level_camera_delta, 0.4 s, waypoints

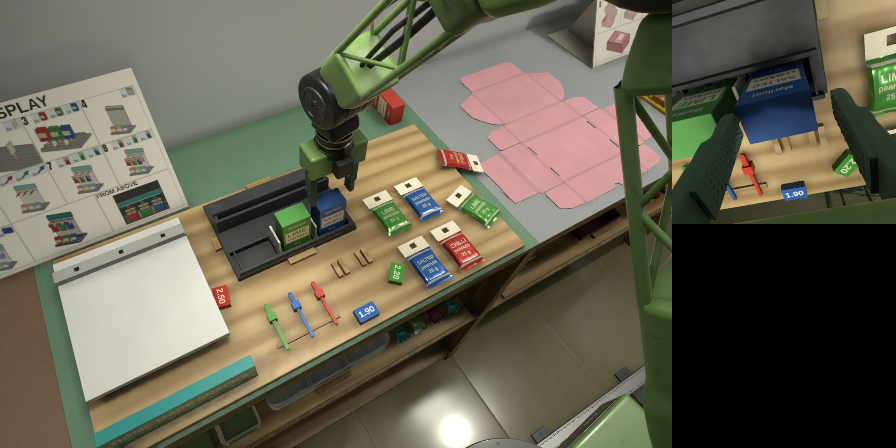R 22 677 546, 0 100 0, 87 0 49, 72. Base. Camera 806, 4 82 57, 100 -5 0

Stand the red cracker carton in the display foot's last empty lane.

R533491574500501500500 B500500500
